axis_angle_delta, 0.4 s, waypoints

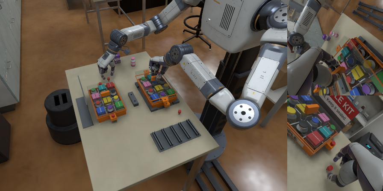R 587 -263 46, 0 0 -100, 98 22 0, 21, tips 15 22 124, 15 72 125, 6 43 74, -10 40 66, -21 39 60. L 398 -50 137, 34 -1 -94, 5 100 0, 7, tips 14 -34 124, 24 -56 126, 6 -57 125, -10 -43 56, -22 -42 51. Base. Camera 769 579 761, -30 -62 -72, -90 43 0

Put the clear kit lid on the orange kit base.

right position: 0.0 0.0 0.0; gripper: 2.1; thumb: 0.0 -0.1 0.0; index: -0.1 0.0 0.0; middle: 0.0 0.0 0.0; ring: 0.0 0.0 0.0; little: 0.0 0.0 0.0
left position: -1.6 -1.2 -1.1; rotation: 0.29 0.49 -0.82 0.1; gripper: 0.0; thumb: 0.2 -1.7 -0.6; index: -0.1 0.9 -0.3; middle: -0.1 0.7 -0.3; ring: -0.1 0.1 0.0; little: 0.0 0.0 0.0
base: 0.0 0.0 0.0
